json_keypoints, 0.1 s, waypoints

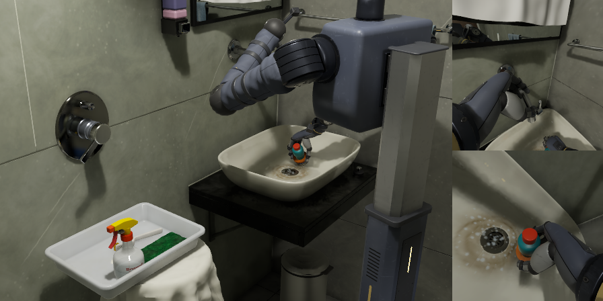R 545 -255 776, 1 0 -100, 96 28 1, 48, tips 15 14 125, 21 77 125, 5 77 125, -13 70 122, -28 73 109. L 573 -138 1213, 22 -64 -74, -97 -3 -26, 20, tips 15 -23 124, 16 -72 126, 6 -43 74, -10 -40 66, -22 -39 59. Base. Camera -911 1148 1622, 75 -54 -38, -58 -81 0
{"right": {"points": [543.3, -254.0, 895.7, 512.3, -263.9, 775.3, 577.2, -245.1, 776.0], "thumb": [15.3, 14.1, 124.5], "index": [20.7, 76.5, 125.3], "middle": [4.9, 76.7, 125.1], "ring": [-12.5, 70.5, 121.7], "little": [-27.8, 73.0, 109.3]}, "left": {"points": [546.7, -61.6, 1301.7, 553.5, -138.8, 1207.9, 591.9, -137.6, 1218.2], "thumb": [14.9, -22.8, 124.4], "index": [15.5, -71.8, 125.7], "middle": [6.2, -43.3, 73.8], "ring": [-9.7, -40.0, 66.1], "little": [-21.5, -39.1, 59.5]}, "base": [0.0, 0.0, 0.000]}

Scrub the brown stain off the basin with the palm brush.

{"right": {"points": [545.9, -253.2, 893.5, 520.3, -261.0, 773.6, 571.0, -246.1, 773.5], "thumb": [16.4, 34.1, 121.4], "index": [20.3, 64.8, 124.2], "middle": [5.3, 72.7, 124.0], "ring": [-12.0, 68.3, 120.6], "little": [-27.7, 72.8, 109.3]}, "left": {"points": [548.3, -61.4, 1300.2, 555.0, -138.6, 1206.4, 593.5, -137.5, 1216.7], "thumb": [15.0, -23.0, 124.4], "index": [15.5, -71.4, 125.7], "middle": [6.1, -43.4, 74.1], "ring": [-9.7, -40.0, 66.2], "little": [-21.2, -39.1, 58.7]}}
